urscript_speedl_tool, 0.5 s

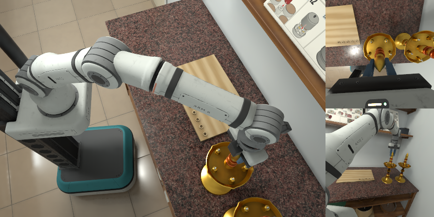R 205 720 210, 0 100 0, 38 0 -93, 30. Base. Camera 1060, -2 89 45, 100 2 0

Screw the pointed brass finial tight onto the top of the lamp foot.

speedl(in_tool([0.000, -0.001, -0.002, 0.00, 0.00, 0.84]), a=5)
rq_move(211)
set_base([0.000, 0.000, 0.000])
